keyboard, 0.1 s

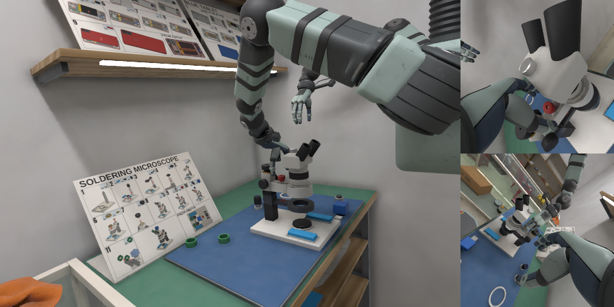R 269 76 976, 0 100 0, -72 0 -70, 65, tips 12 1 104, 20 78 106, 6 78 105, -8 34 55. L 139 213 801, -1 100 0, -76 0 -65, 63, tips 13 -2 104, 19 -77 106, 5 -79 105, -9 -34 55. Base. Camera 420, -2 18 98, 99 11 0

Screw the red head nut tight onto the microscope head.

R> x1 L> x18 thumb 0 -4 0 index 0 4 0 middle 0 4 0
